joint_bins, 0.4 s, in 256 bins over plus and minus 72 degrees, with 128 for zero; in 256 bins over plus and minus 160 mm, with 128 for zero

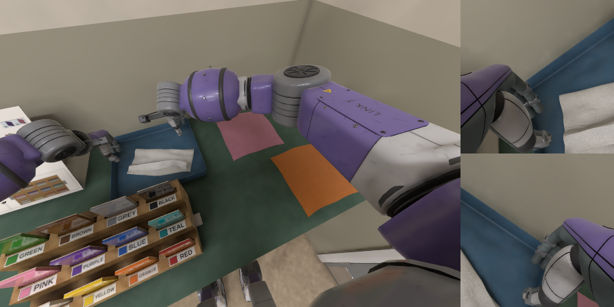R joints 100 9 -96 74 -136 63 -109, 599 68 111, 1 0 -100, 99 15 1, 37, tips 15 21 124, 21 72 125, 4 73 126, -12 73 121. L joints 90 62 -88 103 42 -55 64, 543 290 97, 0 0 -100, -99 -13 0, 28, tips 15 -25 125, 21 -68 125, 4 -68 125, -13 -69 122. Torso joints 464. Base. Head -15 55. Camera 141 -19 541, 56 -15 -82, -26 -97 0

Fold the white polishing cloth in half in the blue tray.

121 125 128 135 115 148 156 89 128 128 128 128 127 128 128 127 128 128 127 128 132 120 121 114 139 146 103 87 128 129 128 128 126 128 128 127 128 128 127 128 128 128 128 128 128 128
